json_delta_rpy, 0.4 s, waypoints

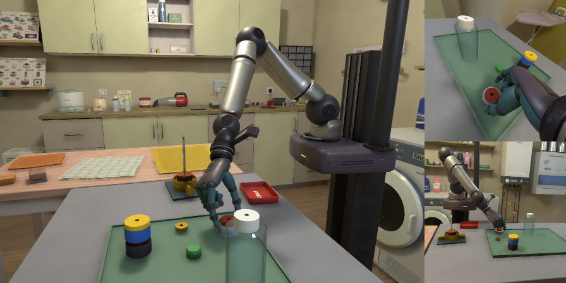R 458 354 875, -27 30 -91, 74 67 0, 44, tips 15 7 124, 15 87 126, 6 44 74, -10 40 66, -21 40 59. Base. Camera 549 941 1187, -9 -97 -22, -100 10 0

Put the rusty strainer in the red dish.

{"arm": {"position": {"x": 15.7, "y": -46.8, "z": 82.7}, "rotation": {"roll": -0.1, "pitch": 0.1, "yaw": -8.4}, "thumb": {"thumb_x": 0.0, "thumb_y": 0.3, "thumb_z": 0.0}, "index": {"index_x": 0.0, "index_y": -0.1, "index_z": 0.0}, "middle": {"middle_x": 0.0, "middle_y": 0.0, "middle_z": 0.1}, "ring": {"ring_x": -0.1, "ring_y": -0.2, "ring_z": 0.2}, "little": {"little_x": 0.3, "little_y": 0.0, "little_z": 0.0}}, "base": {"forward": -0.1, "left": -0.1, "turn_left": 0.0}}
